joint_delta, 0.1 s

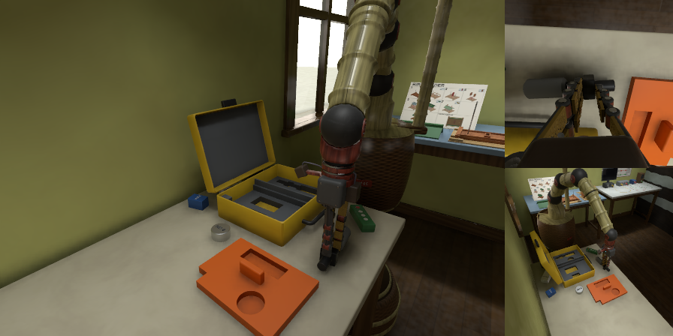R joints 7 43 19 73 0 45 -83, 726 -85 51, 0 0 -100, 97 -24 0, 21. Torso joints 266. Base. Camera 1261 -68 454, -86 -33 -38, -35 94 -2

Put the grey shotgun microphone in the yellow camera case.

R500492497503500508500491
